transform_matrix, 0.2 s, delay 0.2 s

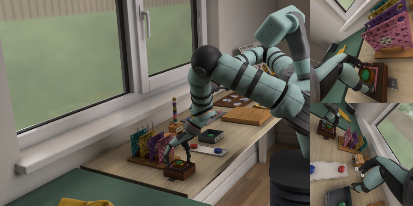R 496 -228 133, 0 0 -100, 90 44 0, 40, tips 13 13 105, 17 66 105, 3 66 105. L 528 74 53, 0 -1 -100, -86 -50 0, 64, tips 13 -1 104, 18 -77 106, 3 -78 106. Base. Camera 188 1308 622, 31 -91 -26, -95 -30 -7
right matrix: -0.443 0.897 0.001 0.496 0.897 0.443 0.002 -0.228 0.001 0.002 -1.000 0.133; gripper: 0.040; thumb: 0.013 0.013 0.105; index: 0.017 0.066 0.105; middle: 0.003 0.066 0.105
left matrix: 0.505 -0.863 0.002 0.528 -0.863 -0.505 -0.005 0.074 0.006 0.001 -1.000 0.053; gripper: 0.064; thumb: 0.013 -0.001 0.104; index: 0.018 -0.077 0.106; middle: 0.003 -0.078 0.106
base: 0.000 0.000 0.000

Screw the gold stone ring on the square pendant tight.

right matrix: -0.443 0.897 0.001 0.496 0.897 0.443 0.003 -0.228 0.002 0.002 -1.000 0.133
left matrix: 0.988 -0.152 0.004 0.527 -0.152 -0.988 0.002 0.075 0.004 -0.003 -1.000 0.052; index: 0.018 -0.077 0.105; middle: 0.003 -0.077 0.106
